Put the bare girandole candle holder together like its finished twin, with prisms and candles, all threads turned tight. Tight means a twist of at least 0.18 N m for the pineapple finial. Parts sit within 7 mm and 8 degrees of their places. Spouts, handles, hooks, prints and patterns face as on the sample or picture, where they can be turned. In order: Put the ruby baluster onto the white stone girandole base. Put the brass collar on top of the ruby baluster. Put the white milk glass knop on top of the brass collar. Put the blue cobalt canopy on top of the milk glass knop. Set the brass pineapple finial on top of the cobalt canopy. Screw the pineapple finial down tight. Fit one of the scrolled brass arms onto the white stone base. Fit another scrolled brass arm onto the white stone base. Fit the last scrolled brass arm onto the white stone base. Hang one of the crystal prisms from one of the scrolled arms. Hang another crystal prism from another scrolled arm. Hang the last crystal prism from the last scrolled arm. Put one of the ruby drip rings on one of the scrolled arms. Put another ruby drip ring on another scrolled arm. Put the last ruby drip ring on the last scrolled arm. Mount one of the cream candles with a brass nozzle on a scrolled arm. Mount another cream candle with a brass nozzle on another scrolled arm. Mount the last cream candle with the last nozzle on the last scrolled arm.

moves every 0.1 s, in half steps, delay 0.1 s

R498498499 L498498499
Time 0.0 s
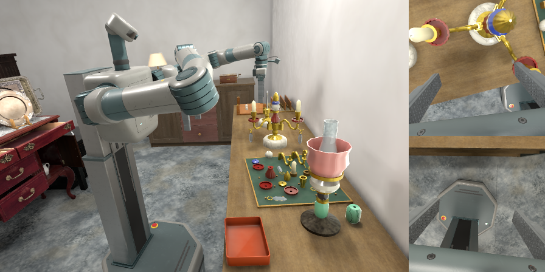C522 R482580485500600500474500403128e491530402 L573586586500600500474500403128e510531642

R498494499 L498492499
R498482499e500488498 L498480499e503484495
R498464499e500470498 L498462499e503470495
R498444499e500452498 L496442499e503452495
R496434499e500444498 L496434499e505444495
R496436499e500444498 L496436499e505442495
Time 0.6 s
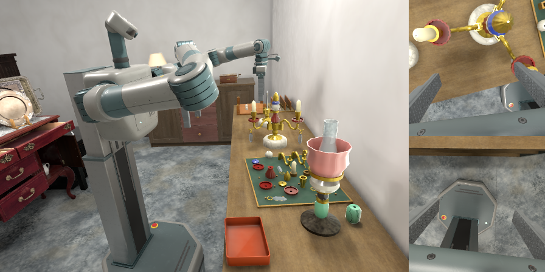C522 R483575485500600500474500403128e491526403 L573582586500600500474500403128e510527642

R496442499e500448498 L498440499e505444495
R498448499e500452498 L498446499e505448495
R498450499e500454498 L498448499e505452497
R498448499e500452498 L498446499e503450497
R498446499e500452498 L498446499e503450497
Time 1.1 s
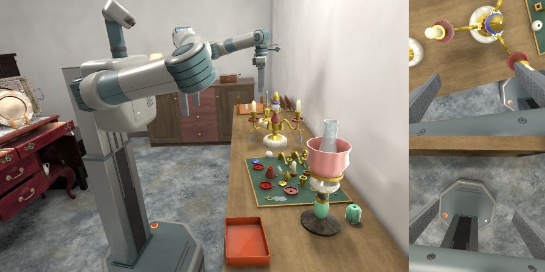C522 R482564485500600500474500403128e491515403 L573571586500600500474500403128e510517642

R496448499e500454498 L498448499e503450497
R498458499e501462498 L498458499e503454497
Le503466497
hold
hold
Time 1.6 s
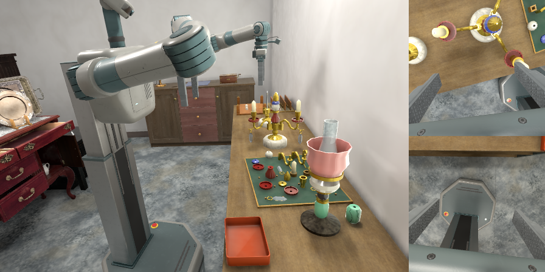C522 R483556485500600500474500403128e491506403 L573562586500600500474500403128e510507642

hold
hold
hold
R495498497 B500500498
B502500489
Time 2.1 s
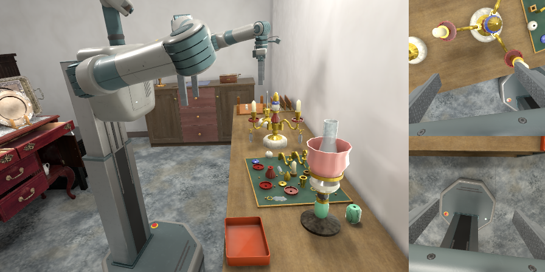C522 R483555485500600500474500403128e491505403 L573562586500600500474500403128e510506642

B506499473
L497496495 B510499455
B513498441
B515498432
B516497428
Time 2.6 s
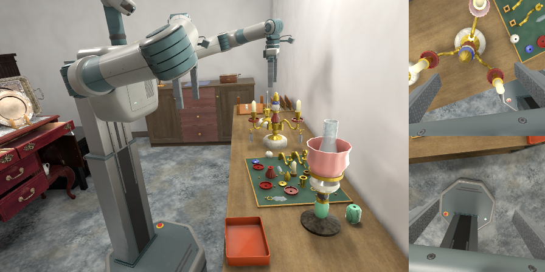C522 R481555472500600500461500408128e480506391 L585562560500600500461499408128e527506627

B515498429
L495496503 B514498435
B511499446
B508499461
B504499479
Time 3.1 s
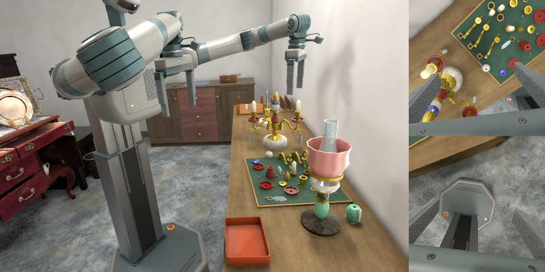C522 R475555451500600500441500419128e455505373 L595562514500600500441500419128e555506592

hold
hold
hold
hold
hold
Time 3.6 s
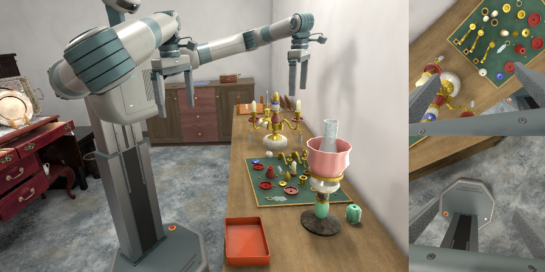C522 R473555450500600500440500420128e451505370 L595562510500600500440500420128e559506586

hold
hold
hold
R495498497 L494500499500500500460
R486496479e466480480 L485518491500498500460
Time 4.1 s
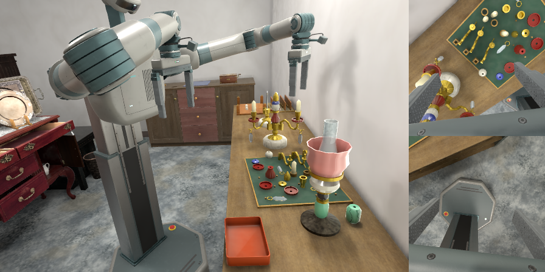C522 R474555449500600500439500420128e451505370 L596562509500600500440500420128e559506585

R476492452e435474461 L472542478500498500460
R459488419e398480439 L456572464500496500466
R445484394 L441596453500496500500
R437482378e353512423 L433612446500494500500
R434480368e332500428 L429620446500494500500
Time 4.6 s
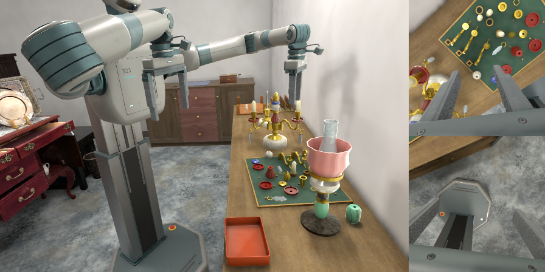C522 R468554437500600500440500420128e438502362 L590573504500600500441500419058e560509584

R434480368e324500437 L429624446500492498500
R434480366e325504451 L429624446
R432480368e329518460 L427624446498492500500
R432480366e329508474 L428624444498494500500
R434480366e336510485 L428624444498492500500
